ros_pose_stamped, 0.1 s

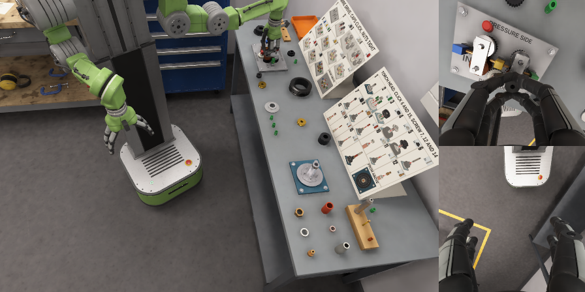R 330 -160 966, 0 0 -100, 0 100 0, 126, tips 18 -74 147, 18 74 147, -18 74 147, -18 -74 147. L 133 644 875, 0 0 -100, 99 -10 0, 0, tips 19 4 145, 18 -2 145, -18 -2 145, -18 4 145. Base. Camera 953 -222 1761, -45 32 -83, 55 83 2
right_pose: {position: {x: 0.3302, y: -0.1602, z: 0.9657}, orientation: {x: 0.000, y: -1.000, z: -0.001, w: 0.002}}
right_gripper: {position: 0.1261}
right_thumb: {thumb_x: 0.0184, thumb_y: -0.0738, thumb_z: 0.1467}
right_index: {index_x: 0.0184, index_y: 0.0737, index_z: 0.1467}
right_middle: {middle_x: -0.0184, middle_y: 0.0737, middle_z: 0.1467}
right_ring: {ring_x: -0.0184, ring_y: -0.0737, ring_z: 0.1467}
left_pose: {position: {x: 0.1332, y: 0.6444, z: 0.8747}, orientation: {x: -0.743, y: -0.670, z: -0.001, w: 0.000}}
left_gripper: {position: 0.0000}
left_thumb: {thumb_x: 0.0189, thumb_y: 0.0039, thumb_z: 0.1455}
left_index: {index_x: 0.0184, index_y: -0.0022, index_z: 0.1447}
left_middle: {middle_x: -0.0184, middle_y: -0.0021, middle_z: 0.1450}
left_ring: {ring_x: -0.0184, ring_y: 0.0040, ring_z: 0.1449}
base: {forward: 0.0000, left: 0.0000, turn_left: 0.000}

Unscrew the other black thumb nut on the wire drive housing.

right_pose: {position: {x: 0.3302, y: -0.1606, z: 0.9655}, orientation: {x: 0.000, y: -1.000, z: -0.001, w: 0.002}}
right_index: {index_x: 0.0184, index_y: 0.0736, index_z: 0.1467}
right_middle: {middle_x: -0.0184, middle_y: 0.0736, middle_z: 0.1467}
left_pose: {position: {x: 0.1329, y: 0.6441, z: 0.8751}, orientation: {x: -0.675, y: -0.738, z: 0.000, w: 0.000}}
left_gripper: {position: 0.0093}
left_thumb: {thumb_x: 0.0184, thumb_y: 0.0138, thumb_z: 0.1464}
left_index: {index_x: 0.0184, index_y: -0.0141, index_z: 0.1466}
left_middle: {middle_x: -0.0184, middle_y: -0.0142, middle_z: 0.1464}
left_ring: {ring_x: -0.0184, ring_y: 0.0141, ring_z: 0.1464}
base: {forward: 0.0001, left: -0.0001, turn_left: 0.000}
